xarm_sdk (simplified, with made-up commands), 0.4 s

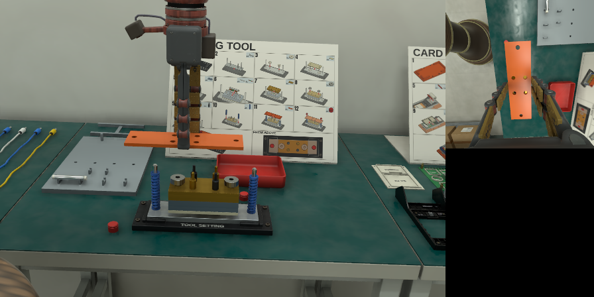R 577 -107 977, 1 0 -100, 98 22 1, 55. Camera -103 -321 1246, 90 20 -39, 23 -97 4
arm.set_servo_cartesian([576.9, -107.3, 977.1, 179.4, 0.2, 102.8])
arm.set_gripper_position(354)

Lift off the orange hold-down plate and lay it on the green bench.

arm.set_servo_cartesian([561.9, -4.5, 978.8, 179.7, -0.1, 102.8])
arm.set_gripper_position(294)
